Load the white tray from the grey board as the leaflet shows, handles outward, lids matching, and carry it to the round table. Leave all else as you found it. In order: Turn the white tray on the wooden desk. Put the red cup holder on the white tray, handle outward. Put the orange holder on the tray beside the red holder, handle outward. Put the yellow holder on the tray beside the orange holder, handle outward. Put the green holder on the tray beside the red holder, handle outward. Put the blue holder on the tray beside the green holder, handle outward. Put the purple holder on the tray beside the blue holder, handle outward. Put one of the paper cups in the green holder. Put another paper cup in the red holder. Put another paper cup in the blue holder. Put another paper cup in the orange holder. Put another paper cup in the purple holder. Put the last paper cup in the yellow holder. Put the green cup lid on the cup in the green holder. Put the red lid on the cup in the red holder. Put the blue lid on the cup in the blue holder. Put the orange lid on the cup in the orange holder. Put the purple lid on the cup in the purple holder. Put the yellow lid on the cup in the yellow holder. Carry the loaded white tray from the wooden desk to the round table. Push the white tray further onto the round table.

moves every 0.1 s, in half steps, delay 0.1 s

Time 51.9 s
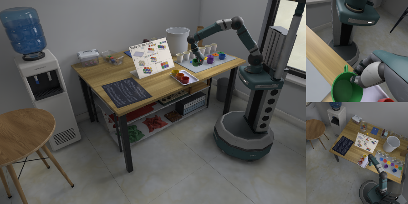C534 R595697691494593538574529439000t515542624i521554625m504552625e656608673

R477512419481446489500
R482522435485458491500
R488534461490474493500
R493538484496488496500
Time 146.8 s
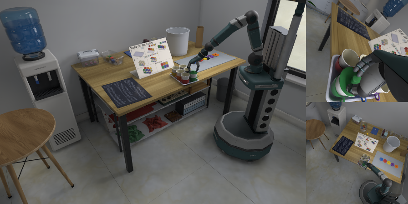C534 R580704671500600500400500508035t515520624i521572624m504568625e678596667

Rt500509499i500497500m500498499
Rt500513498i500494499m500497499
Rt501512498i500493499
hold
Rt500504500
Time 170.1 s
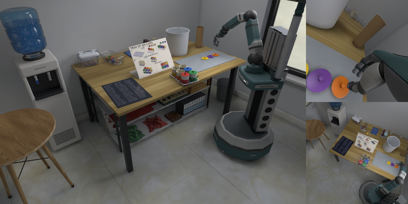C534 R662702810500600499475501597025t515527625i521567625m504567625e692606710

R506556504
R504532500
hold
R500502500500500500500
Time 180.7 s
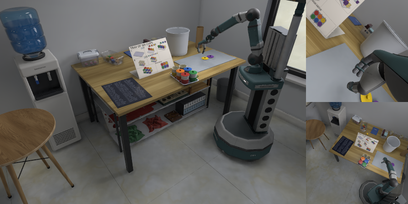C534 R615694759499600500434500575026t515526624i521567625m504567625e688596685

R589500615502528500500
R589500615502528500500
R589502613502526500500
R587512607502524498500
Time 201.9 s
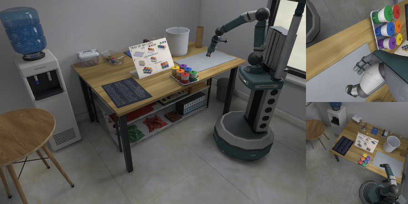C534 R638692739518574565436559451043t515518624i521576625m504576625e701592668

R634500566502478476500t500497500i500502500m500502500
R636500568501480478500
R638500567499482480500t500497500i500502500m500502500
R638500565495482480500
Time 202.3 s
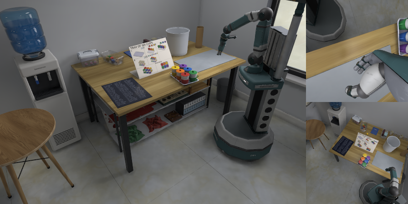C534 R665692752518569570455569443047t515516624i521578625m504578625e703592667

R638500565493482482500t500498500i500503500m500502500
R638500565493480484500i500502500
R638500561491480487500t500498500i500502500m500502500
R626500554491482491500
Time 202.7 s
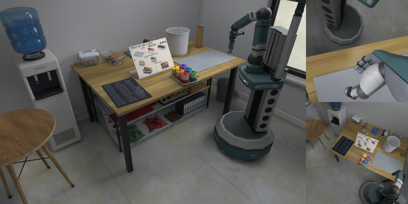C534 R692692765516571569474570434052t515514624i521580625m504580625e703593674

R609502547492484493500i500501500
R580510535494488496500m500501500
R554518523498492498500
R527514512500496498500
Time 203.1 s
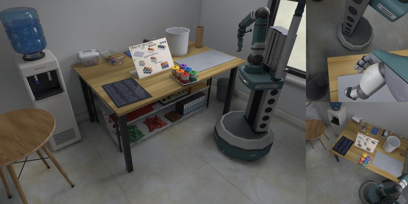C534 R710693773512574566484567427054t515512624i521581625m504581625e704594682

hold
hold
R502500500
hold
hold
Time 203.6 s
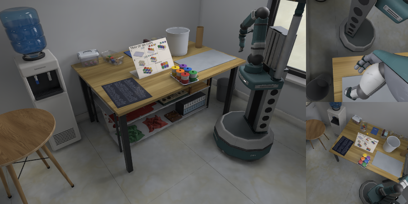C534 R713695775511574566486567427054t515512624i521581625m504582625e705594684

B500500501
B500500506
R500500500500500500500 B501500514
B501500522
B501500529
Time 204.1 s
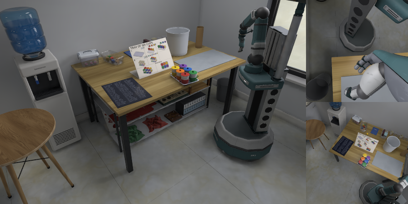C534 R710695775510574566487567427054t515512624i521581625m504582625e704594683

B501500536
B501500542
R498500500 B502500548
B502500554
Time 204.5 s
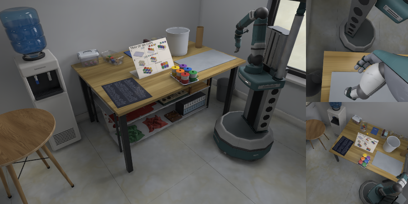C534 R698695773502574567496567426054t515512624i521581625m504582625e701594681

B502500560
B502500565
B503500569
R498500498 B503500573
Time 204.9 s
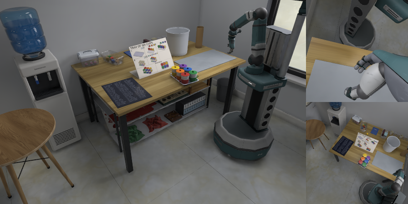C534 R680695768491574566508567426054t515512624i521581625m504582625e699594679

B503500577
B503500580
B503500582
B503500584
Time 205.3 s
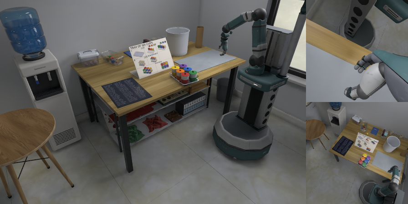C534 R654695754475574562526567431054t515512624i521581625m504582625e695594672

B503500585
B503500585
B503500585
B503500584
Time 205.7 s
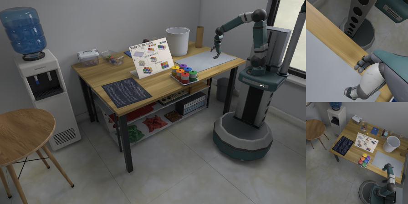C534 R632695735460574554543567439054t515512624i521581625m504582625e693594665

B503500582
B503500580
B503500577
B503500574
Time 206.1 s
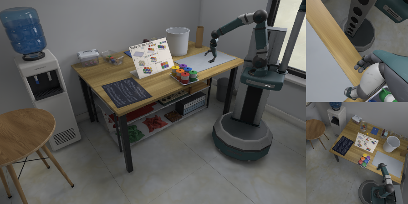C534 R617695711448574542556567452054t515512624i521581625m504582625e692594659

B503500570
B502500565
B502500559
R500500502 B502500554
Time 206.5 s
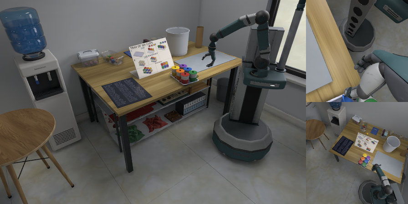C534 R610695692441574532564567463054t515512624i521581625m504582625e693594655

B502500549
B502500542
B501500535
B501500528
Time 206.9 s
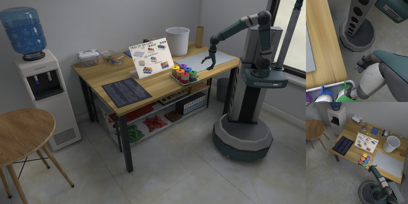C534 R606695674437574522569567473054t515512624i521581625m504582625e694594650

B501500521
R500500500 B501500514
R500500502
B503500499
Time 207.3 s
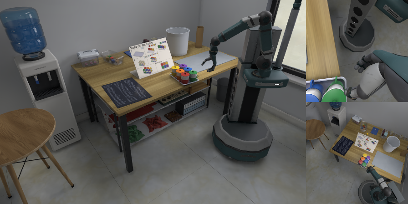C534 R605695667436574519571567478054t515512624i521581625m504582625e695594649

B509500491
B517499484
B525499477
B533499472
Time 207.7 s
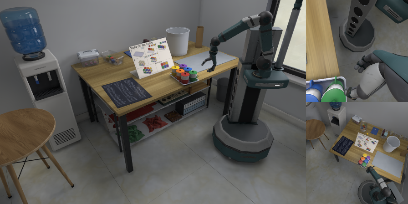C534 R605695667436574520570567475054t515512624i521581625m504582625e694594646

B540499466
R500500500 B547498459
B553498452
B558497447
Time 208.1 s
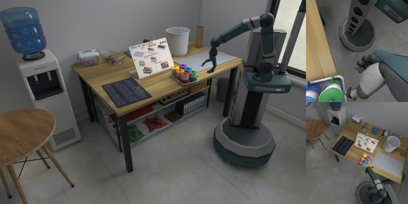C534 R605695662439574527567567468054t515512624i521581625m504582625e691594632

B562497442
B566496439
B569496437
B571496435
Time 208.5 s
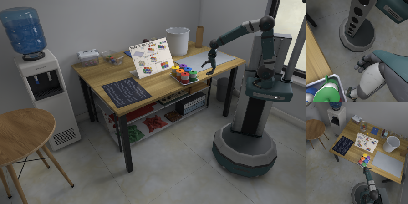C534 R602695654445574539559567456054t515512624i521581625m504582625e678594604

R500500500 B571496434
B570495433
B570495434
B568496438
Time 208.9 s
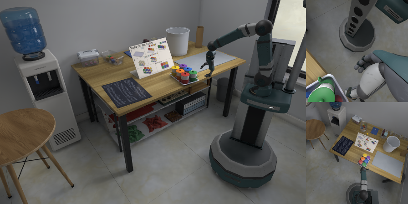C534 R598695647453574548551567446054t515512624i521581625m504582625e667594587

B565496442
B561496444
B556497448
B550497455
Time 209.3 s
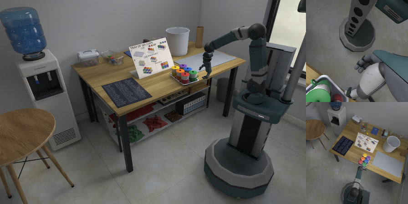C534 R593695641463574556540567437054t515512624i521581625m504582625e649594569

B544498460
B537498468
R500500500 B530499474
B522499482
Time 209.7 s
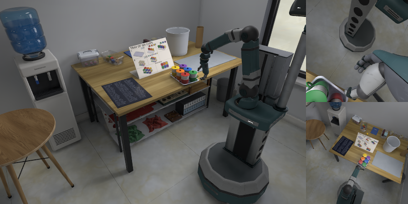C534 R589695637470574560531567433054t515512624i521581625m504582625e636594559

R498500500 B514499490
B506499495
hold
hold
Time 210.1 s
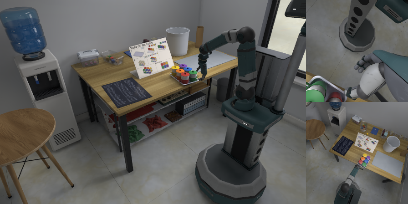C534 R586695636472574561529567432054t515512624i521581625m504582625e630594556

hold
hold
hold
hold
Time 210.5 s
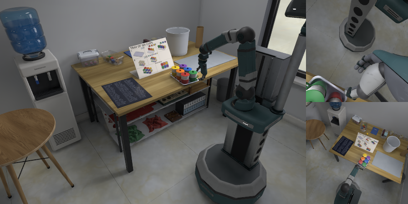C534 R586695636472574561529567432054t515512624i521581625m504582625e630594556

hold
hold
R495518510 B500500500
R491538521
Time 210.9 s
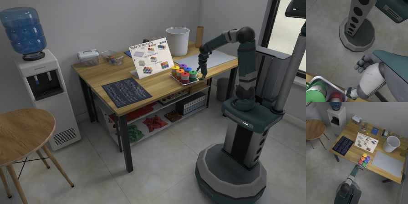C534 R586695636472574561529567432054t515512624i521581625m504582625e630595557

R486556533500502500500
R484566537
R482570539
R482568539
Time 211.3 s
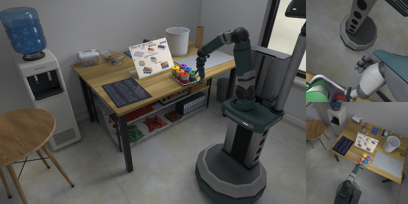C534 R583708643473574561528567431054t515512624i521581625m504582625e622600569

R482562535500502500500
R484556531
R486548527
R487542523
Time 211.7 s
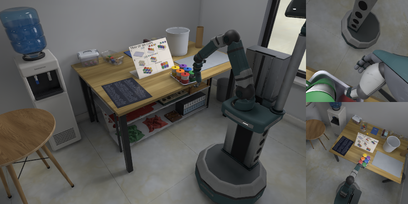C534 R580721651474575561528566431054t515512624i521581625m504582625e616607580

R491538517
R493534512
R495530508504500502500
R498524502506500504500m500499500
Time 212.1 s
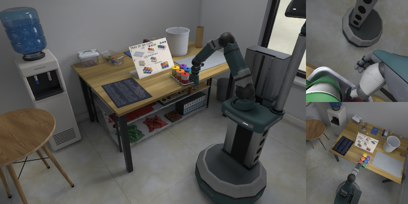C534 R578729655474574561528567431054t515512624i521581625m504582625e613611585

R505516490510500507500
R513510479515500509500t500501500i500499500m500499500
R514506473517500511500m500499500
R514504473517500509500t501503500
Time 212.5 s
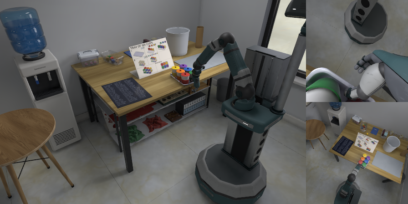C534 R579732652470567568524574437055t515511624i521581625m504581625e615609583

R509502483t501504500
R504500494502500502500
hold
Rt500504500
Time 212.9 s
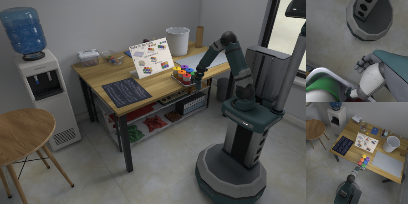C534 R580732650468562572521578442054t515512624i521581625m504580625e616607581

R500500498
R502502494
R505502490t501504501
hold
